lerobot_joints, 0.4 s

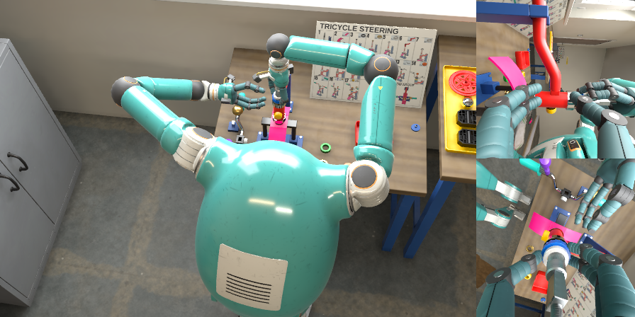R joints 130 29 -79 91 103 -88 55, 434 91 288, 0 0 -100, 82 57 0, 33, tips 0 -26 145, 12 25 146, -12 24 146. L joints 76 84 -84 101 24 54 -140, 468 164 221, 14 -99 0, 0 0 100, 42, tips 0 30 146, 12 -29 146, -12 -29 146. Torso joints 367. Base. Camera -630 -194 1704, 48 21 -85, 29 -95 -7
{"right_j1.pos": 129.7, "right_j2.pos": 28.9, "right_j3.pos": -78.6, "right_j4.pos": 91.1, "right_j5.pos": 102.9, "right_j6.pos": -88.2, "right_j7.pos": 55.3, "right_grip.pos": 26, "right_thumb_x.pos": 0.0, "right_thumb_y.pos": -26.2, "right_thumb_z.pos": 145.0, "right_index_x.pos": 11.5, "right_index_y.pos": 24.5, "right_index_z.pos": 146.3, "right_middle_x.pos": -11.5, "right_middle_y.pos": 24.0, "right_middle_z.pos": 146.3, "left_j1.pos": 75.8, "left_j2.pos": 84.4, "left_j3.pos": -84.3, "left_j4.pos": 101.4, "left_j5.pos": 24.1, "left_j6.pos": 54.3, "left_j7.pos": -140.1, "left_grip.pos": 34, "left_thumb_x.pos": 0.0, "left_thumb_y.pos": 30.3, "left_thumb_z.pos": 146.0, "left_index_x.pos": 11.5, "left_index_y.pos": -29.2, "left_index_z.pos": 146.4, "left_middle_x.pos": -11.5, "left_middle_y.pos": -29.2, "left_middle_z.pos": 146.4, "t1.pos": 367.1, "forward.pos": 0.0, "left.pos": 0.0, "turn_left.pos": 0.0}

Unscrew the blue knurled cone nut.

{"right_j1.pos": 126.9, "right_j2.pos": 28.2, "right_j3.pos": -75.0, "right_j4.pos": 90.8, "right_j5.pos": 100.3, "right_j6.pos": -91.2, "right_j7.pos": 0.6, "right_grip.pos": 15, "right_thumb_x.pos": 0.0, "right_thumb_y.pos": -4.9, "right_thumb_z.pos": 137.0, "right_index_x.pos": 11.5, "right_index_y.pos": 8.5, "right_index_z.pos": 141.4, "right_middle_x.pos": -11.5, "right_middle_y.pos": 8.5, "right_middle_z.pos": 141.4, "left_j1.pos": 75.7, "left_j2.pos": 84.2, "left_j3.pos": -84.4, "left_j4.pos": 101.2, "left_j5.pos": 24.1, "left_j6.pos": 54.4, "left_j7.pos": -140.1, "left_grip.pos": 34, "left_thumb_x.pos": 0.0, "left_thumb_y.pos": 30.2, "left_thumb_z.pos": 146.1, "left_index_x.pos": 11.5, "left_index_y.pos": -29.4, "left_index_z.pos": 146.4, "left_middle_x.pos": -11.5, "left_middle_y.pos": -29.4, "left_middle_z.pos": 146.4, "t1.pos": 367.9, "forward.pos": 0.0, "left.pos": 0.0, "turn_left.pos": 0.0}
